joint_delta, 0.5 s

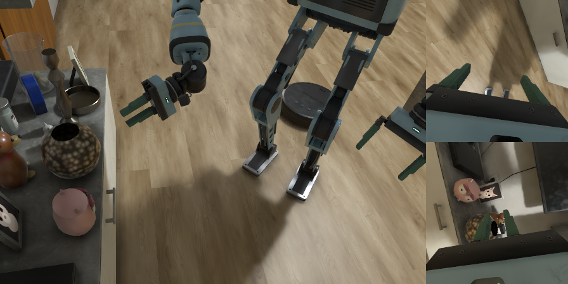R joints 59 30 -65 77 -44 -61 24, 622 -287 611, 90 -33 -26, 21 -20 96, 28. L joints 10 32 0 125 37 -74 20, 367 299 624, 34 -24 -91, 0 -97 25, 110. Torso joints 336. Camera 1078 227 1214, -61 -34 -71, -56 83 8

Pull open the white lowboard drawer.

R475480574500452529476500 L511514492500502521510500 T450
